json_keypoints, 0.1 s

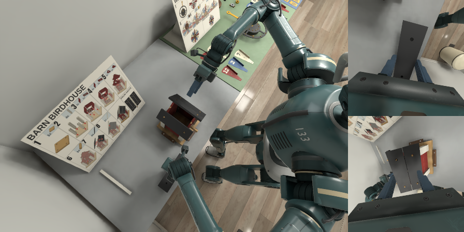R 452 -95 210, 26 58 -77, -33 -70 -63, 58. L 446 226 49, -1 -1 -100, -93 38 0, 50. Base. Camera 512 287 819, -1 -38 -92, -97 -22 10
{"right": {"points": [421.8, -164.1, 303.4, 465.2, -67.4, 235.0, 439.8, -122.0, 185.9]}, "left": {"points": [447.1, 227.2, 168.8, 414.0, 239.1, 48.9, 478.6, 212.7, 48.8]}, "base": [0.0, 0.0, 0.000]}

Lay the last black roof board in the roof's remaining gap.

{"right": {"points": [422.2, -179.8, 307.3, 465.3, -83.2, 238.6, 439.8, -138.0, 189.6]}, "left": {"points": [458.9, 231.4, 197.7, 426.6, 231.8, 78.3, 484.2, 215.5, 77.7]}}
